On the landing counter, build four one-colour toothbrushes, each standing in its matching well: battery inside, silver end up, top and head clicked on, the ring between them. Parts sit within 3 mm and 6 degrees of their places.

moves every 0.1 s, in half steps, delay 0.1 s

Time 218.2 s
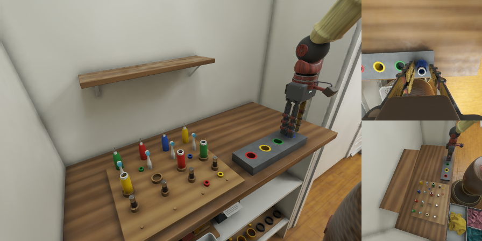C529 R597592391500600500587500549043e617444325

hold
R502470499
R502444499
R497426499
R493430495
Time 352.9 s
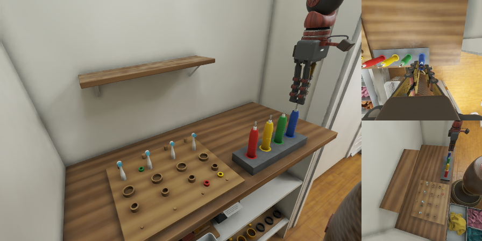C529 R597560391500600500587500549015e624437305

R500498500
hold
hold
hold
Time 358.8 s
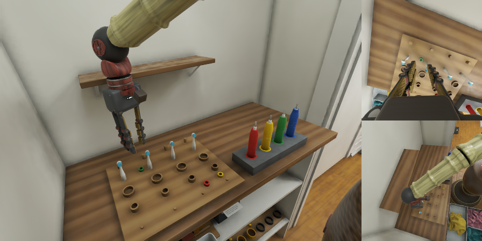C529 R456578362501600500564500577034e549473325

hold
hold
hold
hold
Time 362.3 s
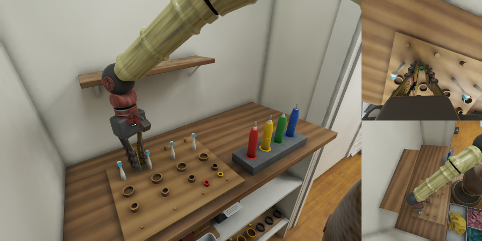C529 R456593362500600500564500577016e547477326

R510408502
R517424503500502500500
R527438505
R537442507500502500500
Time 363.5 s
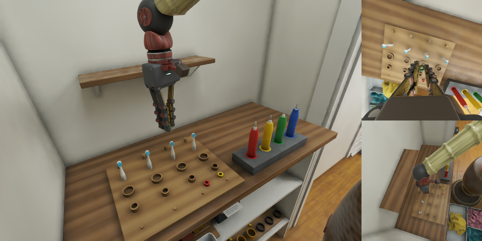C529 R489563368499600500571500571015e578451322

R619488520499512498500
R619486520501512497500
R619488520501514497500
R619488520501514497500
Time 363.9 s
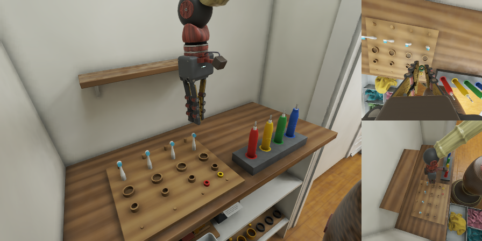C529 R513561372499600500577501564015e593444318

R617488521499514498500
R619488520499512498500
R620488522499512498500
R618488522501510497500
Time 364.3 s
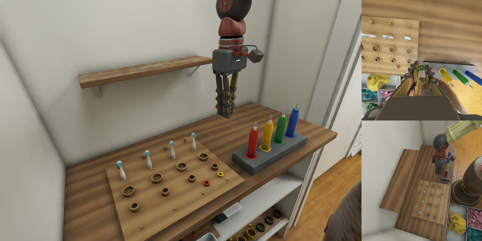C529 R539560376498600500583502556015e607440313

R618488522501510497500
R617488521501508497500
R617486521501508497500
R613488521501506497500
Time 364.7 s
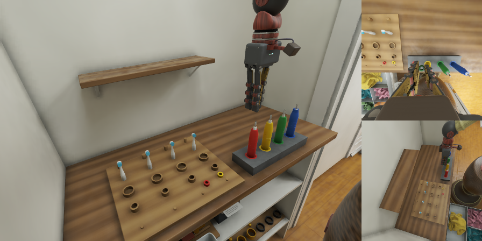C529 R560558380498600500586501551015e618438307

R601492520
R583500515
R554508511
R531516505
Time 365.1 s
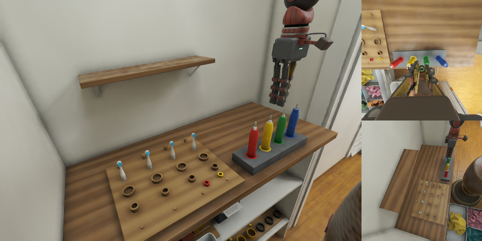C529 R579558383499600500587501549015e623437303

R512512503
hold
hold
hold
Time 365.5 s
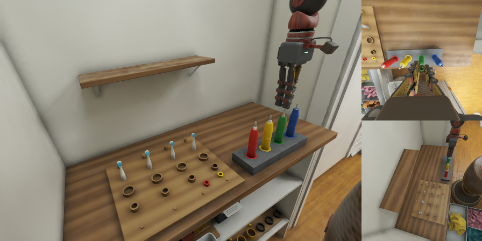C529 R581560384500600500587500550015e622437304

hold
R503506496
R502514495
R502520495
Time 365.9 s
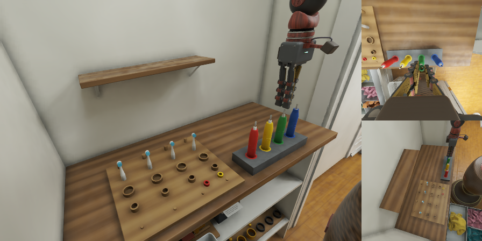C529 R581561383500600500587500550015e622438304

R501518497
R504516498
R504516498
R504516498
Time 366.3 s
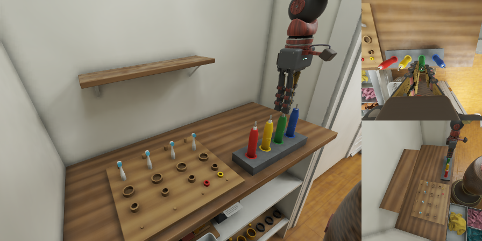C529 R581565383500600500587500550015e621438306

R502516499
R502508499
R502502499
hold
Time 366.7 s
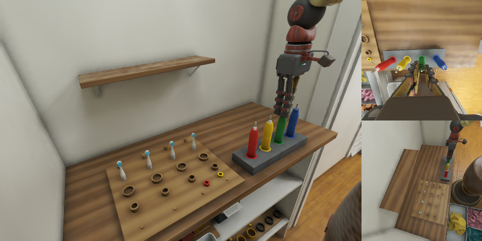C529 R581568383500600500587500550015e621439307

hold
R502500499
R502502499500502500517
R502502499
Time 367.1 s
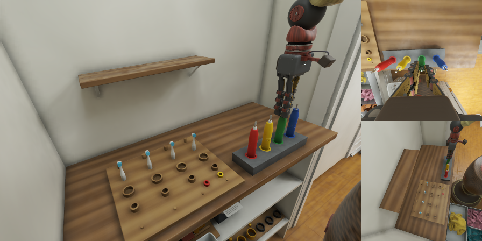C529 R581568383500600500587500550015e620439307

R502500499500500500500
hold
hold
hold
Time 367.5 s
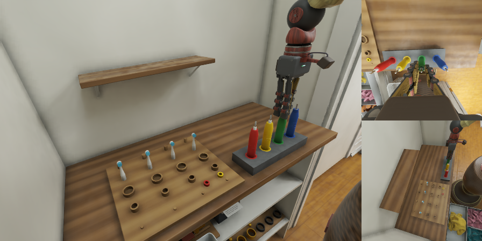C529 R581569383500600500587500549029e620439308

hold
hold
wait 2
R502470499
R499442498
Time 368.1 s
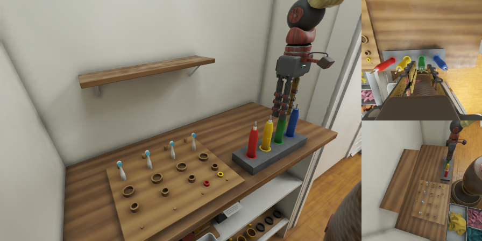C529 R581568383500600500587500549033e621438307

R494426496
R486434489
R472444483
R456456475
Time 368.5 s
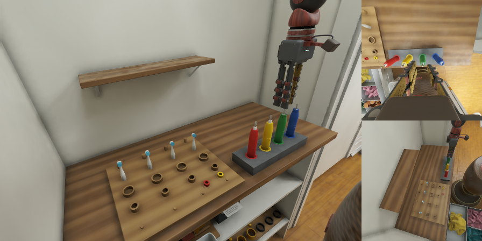C529 R579555382500600501587500549033e624437301

R444474467
R434488461
R423506453
R412516447
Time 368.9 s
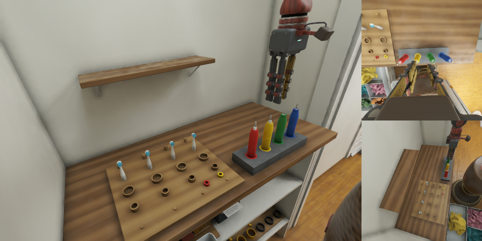C529 R566551375500600501587499549033e623436300

R405526442
R402530441
R405534442
R409536447
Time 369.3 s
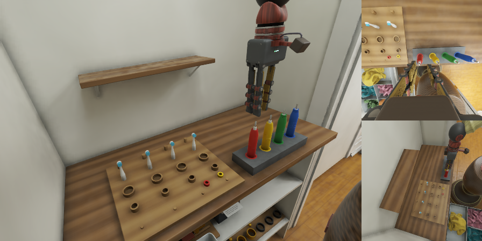C529 R547557363501600501587499549033e615438305

R421538452
R431544458
R443550466
R453556472
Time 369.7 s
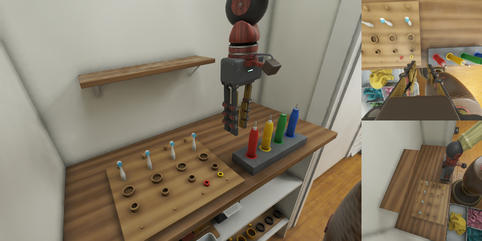C529 R530565354501600500587499549033e604441308

R465564479
R476570483
R488576490
R496576495
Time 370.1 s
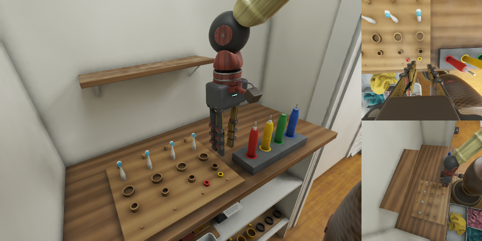C529 R523579350501600500587499549033e594445312

R502564499
R503544501
R504522500
hold
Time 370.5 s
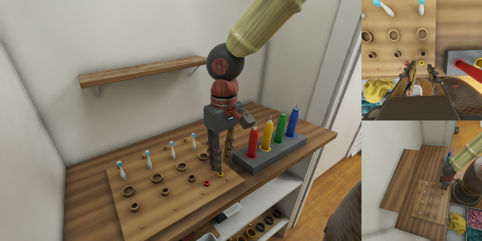C529 R522591350500600500587500549033e589449315

hold
hold
hold
R503518501
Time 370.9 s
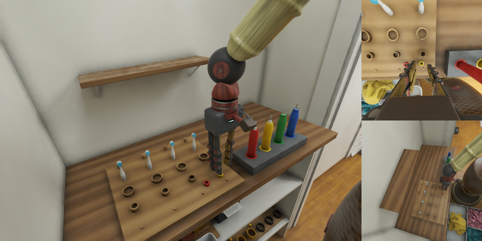C529 R522591350500600500587500549033e589449315

R503536501
R502544499
R500532500
R502516499
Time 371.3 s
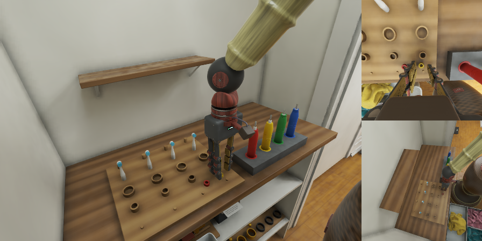C529 R522599350500600500587500549033e584452317

hold
hold
R504496500500500500467
hold
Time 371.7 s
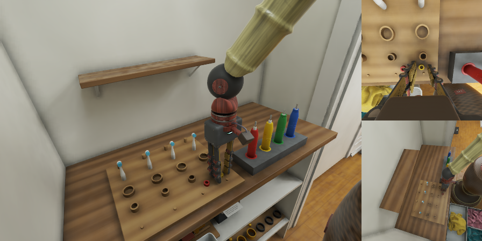C529 R522600350500600500587500549033e584452317

hold
hold
R502496499
hold
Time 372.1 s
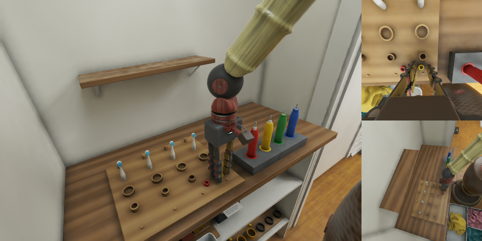C529 R522600350500600500587500549018e584452318

hold
hold
hold
hold
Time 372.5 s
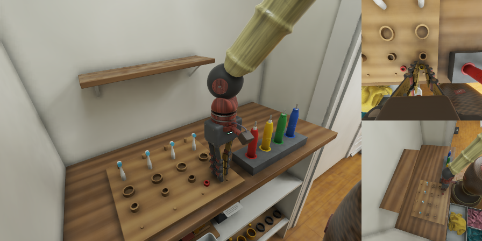C529 R522600350500600500587500549016e584452317

hold
hold
R508474498
R519450493
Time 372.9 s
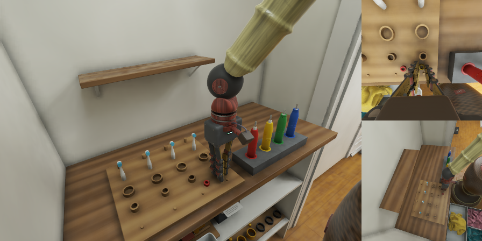C529 R522599349500600500587500549015e585452317

R545430482
R573428471
R592430475
R601434484
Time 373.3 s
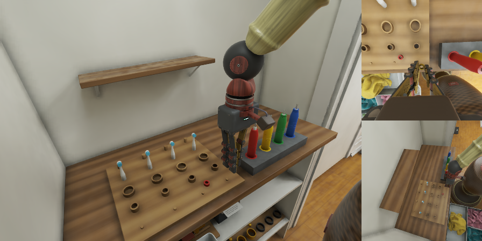C529 R537584345499600500587501549015e602443309

R603434505
R597430526
R591428545
R582430558
